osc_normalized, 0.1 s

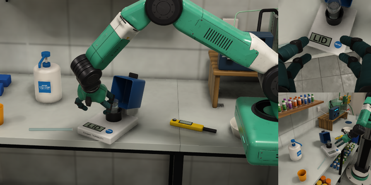R 615 -186 151, -1 -64 -77, -99 14 -10, 54, tips 18 -35 146, 18 35 147, -18 36 146, -18 -35 147. Camera 401 1233 853, 4 -91 -42, -100 -6 2

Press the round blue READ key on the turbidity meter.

done
